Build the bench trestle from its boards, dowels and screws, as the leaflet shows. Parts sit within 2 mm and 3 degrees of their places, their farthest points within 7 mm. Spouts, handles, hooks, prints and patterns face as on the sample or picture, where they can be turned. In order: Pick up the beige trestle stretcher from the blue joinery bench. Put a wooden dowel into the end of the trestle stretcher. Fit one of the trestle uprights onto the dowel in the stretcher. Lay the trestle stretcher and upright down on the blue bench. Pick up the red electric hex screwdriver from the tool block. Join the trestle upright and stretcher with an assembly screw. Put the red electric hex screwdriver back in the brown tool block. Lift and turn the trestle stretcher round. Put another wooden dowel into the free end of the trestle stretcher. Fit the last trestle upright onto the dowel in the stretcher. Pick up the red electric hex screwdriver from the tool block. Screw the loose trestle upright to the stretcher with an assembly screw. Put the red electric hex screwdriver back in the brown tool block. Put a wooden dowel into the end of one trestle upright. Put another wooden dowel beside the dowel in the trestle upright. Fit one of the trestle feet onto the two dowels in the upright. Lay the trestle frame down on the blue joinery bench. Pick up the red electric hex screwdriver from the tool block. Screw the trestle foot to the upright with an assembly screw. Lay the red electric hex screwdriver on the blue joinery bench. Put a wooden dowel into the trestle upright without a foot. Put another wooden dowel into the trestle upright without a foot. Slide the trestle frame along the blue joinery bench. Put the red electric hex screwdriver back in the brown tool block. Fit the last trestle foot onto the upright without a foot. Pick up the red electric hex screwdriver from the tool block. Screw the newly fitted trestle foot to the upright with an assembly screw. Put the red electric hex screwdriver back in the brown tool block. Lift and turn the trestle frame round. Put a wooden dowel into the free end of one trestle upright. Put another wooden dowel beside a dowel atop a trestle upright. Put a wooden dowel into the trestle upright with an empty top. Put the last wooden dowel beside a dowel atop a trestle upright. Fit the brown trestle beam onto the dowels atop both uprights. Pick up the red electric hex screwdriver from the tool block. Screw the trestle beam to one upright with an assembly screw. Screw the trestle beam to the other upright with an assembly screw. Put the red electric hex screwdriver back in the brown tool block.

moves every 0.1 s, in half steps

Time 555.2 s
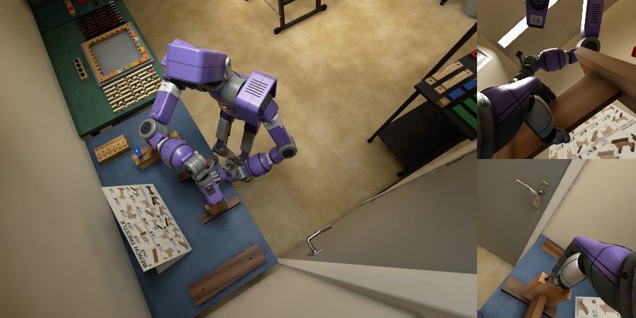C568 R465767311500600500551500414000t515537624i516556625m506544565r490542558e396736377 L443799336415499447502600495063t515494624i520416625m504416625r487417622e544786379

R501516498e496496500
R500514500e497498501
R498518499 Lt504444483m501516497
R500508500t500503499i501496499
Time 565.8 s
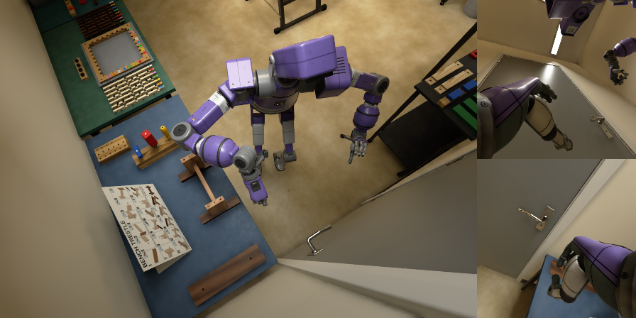C568 R513754310500600500539500408009t518530606i518564608m506544574r490540567e437725364 L630794369464500407504600498087t515504624i521402625m504402625r488402622e653758450

B487540559
B488538557
L498500499 B489538557
B489536555
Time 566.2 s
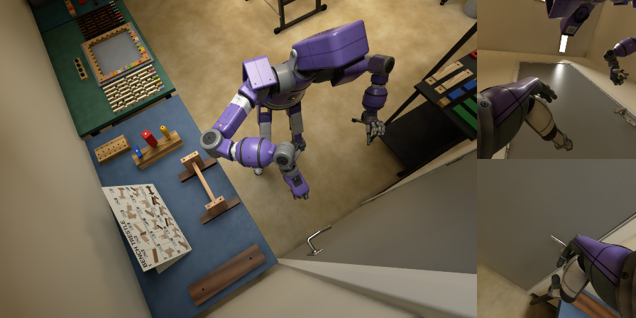C568 R552754316500600500555500416009t518530606i518564608m506544574r490540567e468725356 L657794394481500402505600499087t515504624i521402625m504402625r488402622e666758478

B489535552
B490533550
B491531547
B491530545
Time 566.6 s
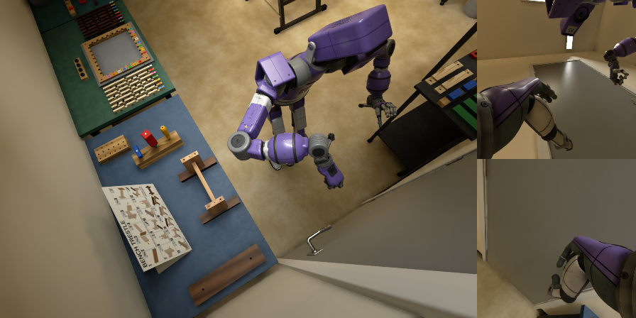C568 R580753325500600500565500424009t518530606i518564608m506544574r490540567e495725353 L674794416495499400505600499087t515504624i521402625m504402625r488402622e672758504

B492528542
B493526539
B493524535
B494521531
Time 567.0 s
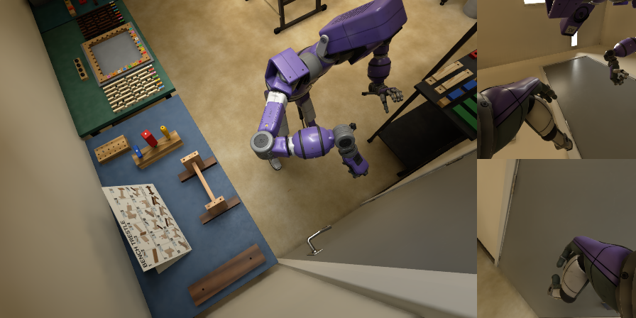C568 R608754338500600500575500434009t518530606i518564608m506544574r490540567e516725354 L688794441508500400505600500087t515504624i521402625m504402625r488402622e674758524

B495518527
B496516524
B496513519
B497510514
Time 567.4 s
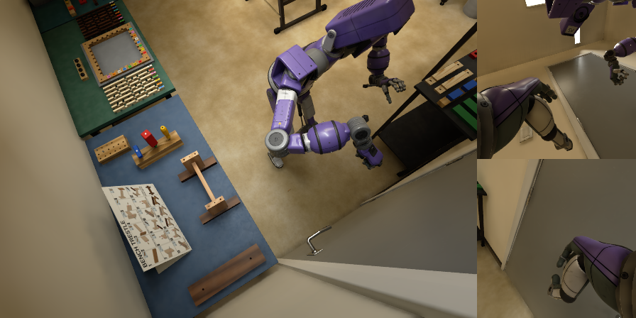C568 R622754346500600500580500440009t518530606i518564608m506544574r490540567e529725355 L694794455515499401505600500087t515504624i521402625m504402625r488402622e674759537

B498507510
B499504506
hold
hold
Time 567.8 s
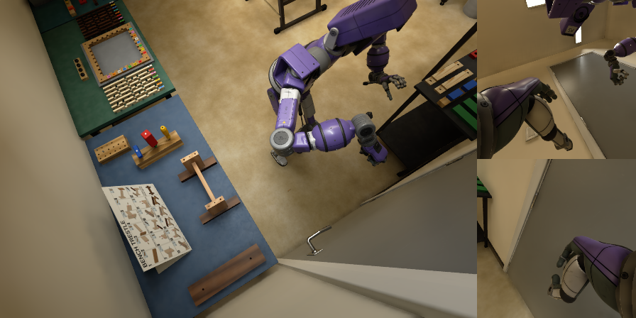C568 R625753349500600500581500441009t518530606i518564608m506544574r490540567e533725356 L696794459517499402505600500087t515504624i521402625m504402625r488402622e674759541

hold
R500504500 L500504500
R502510501e504518497 L499510502e497510501
R500518500e506532497 L499518502e496518503
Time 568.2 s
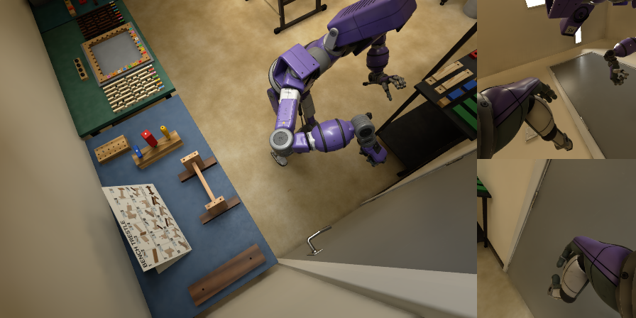C568 R625754349500600500581500441009t518530606i518564608m506544574r490540567e533727356 L695795458517499402505600500087t515504624i521402625m504402625r488402622e674760541

R500526500502500501500e507542495 L500524500502500501500e498524504
R500530500e507544495 L500528500e498528504
R500538500e508552493 L499536502e499536502
R500538500e506554492 L500538500e499540502
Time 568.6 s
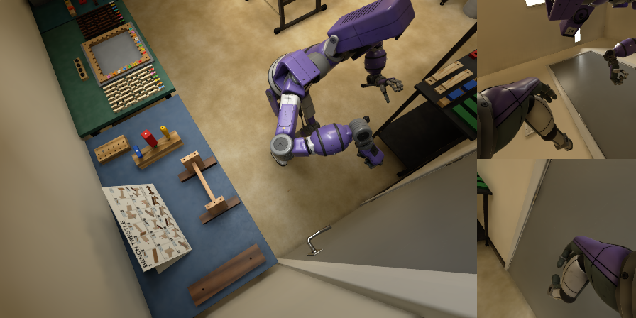C568 R625761349500600501581501441009t518530606i518564608m506544574r490540567e534737355 L695801459517501402504600501087t515504624i521402625m504402625r488402622e673766541

R500546500e508560493 L500544500e497546501
R500548500e507560495 L500548500e494550499
R500550500e505558496 L500550500e493552496
R500548500e505556496 L500548500e495550497
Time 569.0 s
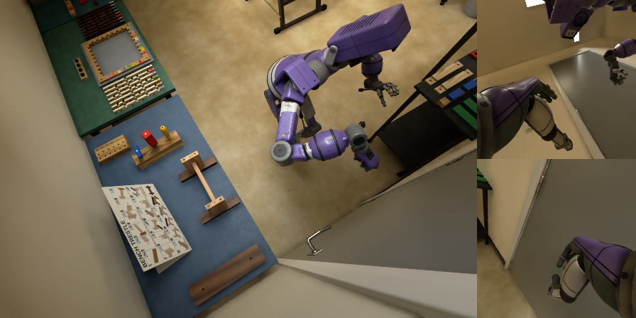C568 R625771349500600501581501441009t518530606i518564608m506544574r490540567e535750354 L695811459517500402505600501087t515504624i521402625m504402625r488402622e672777541

R500542500e505552496 L500542500e498544499
R500538500e505548496 L500540500e500540500
R500542500e505548496 L500542500e498544499
R500546500e505552496 L500544500e496546498
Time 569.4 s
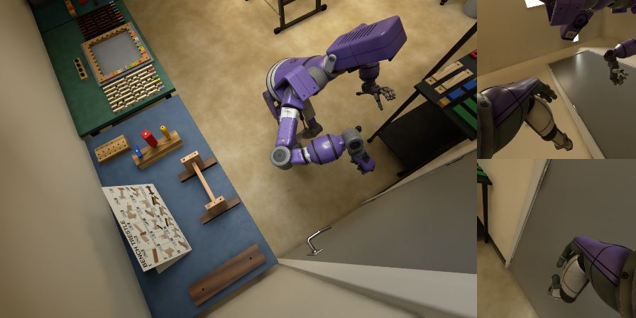C568 R625782349500600501581501441009t518530606i518564608m506544574r490540567e536761353 L695822459517500401505600501087t515504624i521402625m504402625r488402622e671786541

R500542500e504550497 L501542498e496544498
R500542500e505548496 L500542500e496542498
R500542500e505546496 L500542500e496542498
R500540500e505546496 L500542500e498542499
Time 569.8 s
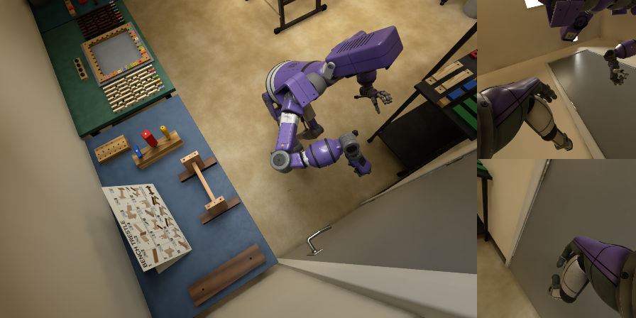C568 R625791349500600501581501441009t518530606i518564608m506544574r490540567e536771352 L695831459517500402505600501087t515504624i521402625m504402625r488402622e671796540

R500542500e505548496 L501542498e499542497
R500546500e504550497 L501544498e497544496
R500544500e504548497 L500544500e497544496
R500542500e505544496 L500542500e499540497
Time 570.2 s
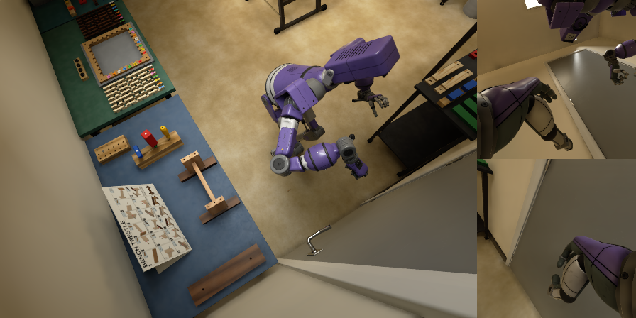C568 R625800349500600501581501441009t518530606i518564608m506544574r490540567e537782352 L695840459517500402505600501087t515504624i521402625m504402625r488402622e670805540

R501540498e506546494 L500540500e498540499
R501542498e505548496 L500542500e498542499
R500544500e506548494 L500544500e499542497
R500546500e505550496 L500544500e500544496
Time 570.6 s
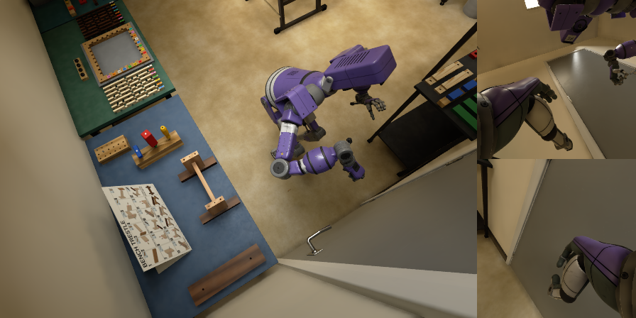C568 R625809349500600501581501441009t518530606i518564608m506544574r490540567e538792350 L695849459517500402505600501087t515504624i521402625m504402625r488402622e670814539

R500542500e506548494 L500542500e499542497
R500546500e506550494 L500546500e499544497
R500542500e506548492 L500544500e501542498
R500544500e506550492 L501544498e501542498
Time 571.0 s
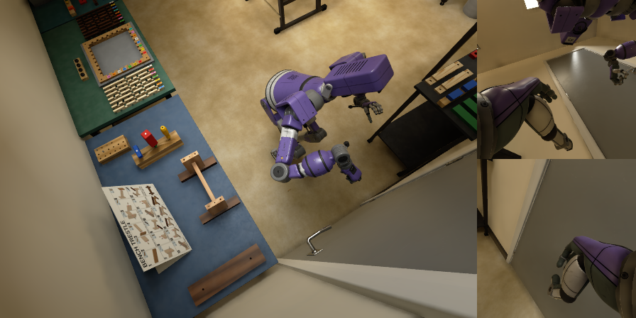C568 R625819349500600501581501441009t518530606i518564608m506544574r490540567e539803349 L695859459517500402505600501087t515504624i521402625m504402625r488402622e670823539

R500546500e506552492 L500544500e501544498
R501544498e507552490 L500544500e501542498
R501544498e509552491 L500546500e502544496
R500544500e509552491 L500544500e502544496
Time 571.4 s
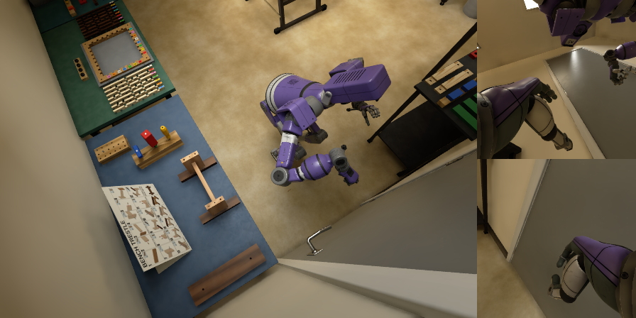C568 R625828348500600501581501441009t518530606i518564608m506544574r490540567e540814347 L695868458517500402505600501087t515504624i521402625m504402625r488402622e670832538

R500544500e507552490 L500544500e502542496
R500544500e507552490 L500544500e502542496
R500544500e509552491 L500544500e501544498
R500542500e510550490 L500542500e499542497
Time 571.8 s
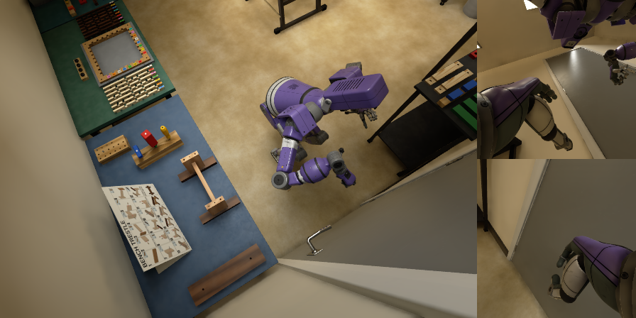C568 R625838348500600501581500441009t518530606i518564608m506544574r490540567e541825345 L695878458517500402505600501087t515504624i521402625m504402625r488402622e671842538

R499540502e510548490 L500540500e501540498
R500540500e510550490 L500540500e501540498
R500538500e510548490 L500540500e499540497
R499538502e510546490 L500538500e499540497
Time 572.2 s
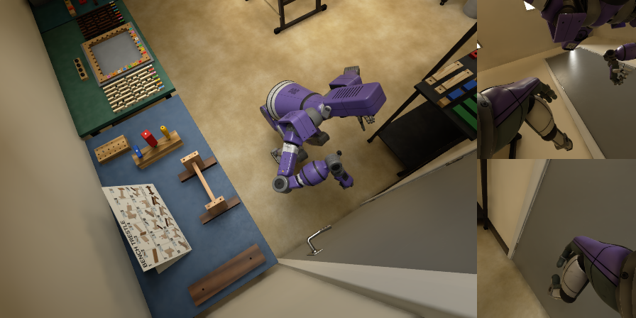C568 R625846349500600501581501441009t518530606i518564608m506544574r490540567e543836343 L695887458517500402505600501087t515504624i521402625m504402625r488402622e671850538

R499530502e513542489 L500530500498500499500e500534500
R500526500e512536490 L500524500e497530501
R500518500498500499500e507526495 L500518500e496522500
R500512500e504518497 L500514500e491516500
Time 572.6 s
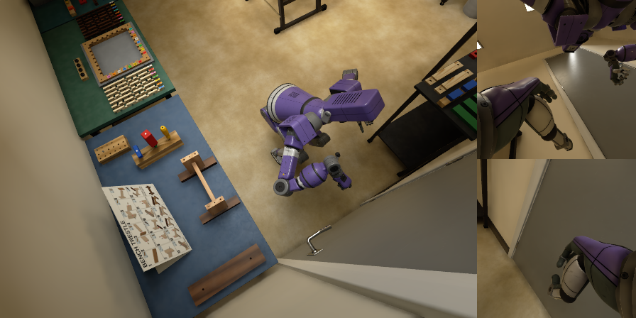C568 R625851349500600501581500441009t518530606i518564608m506544574r490540567e545844341 L695892458517500402505600500087t515504624i521402625m504402625r488402622e670856538

Re503510499 Le490512497
R500504500
hold
hold
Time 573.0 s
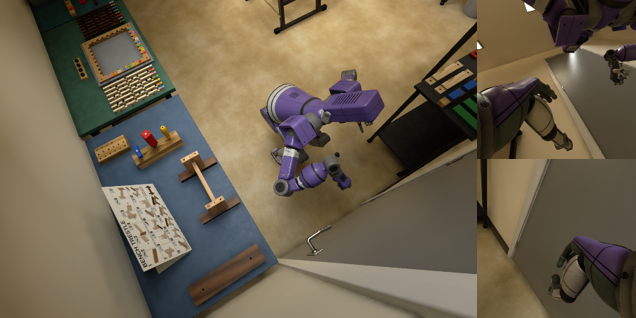C568 R625852349500600500581500441009t518530606i518564608m506544574r490540567e546845341 L695893458517499402505600500087t515504624i521402625m504402625r488402622e669858538

L500502500
R500510500e504514500 L500510500e488514501
R501524498e510534498 L500524500e473534499
R501540498e511548497 L501538498e465552497
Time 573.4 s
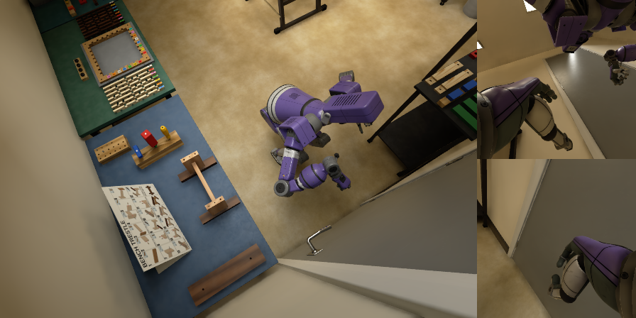C568 R625856349500600500581500441009t518530606i518564608m506544574r490540567e546848341 L695896458517499402505600500087t515504624i521402625m504402625r488402622e666861538

R500546500e508552498 L501544498e467558494
R499542502e505548498 L500544500e471554491
R499534502e505540498 L499536502e474546493
R500524500e504526500 L499524502e474532493
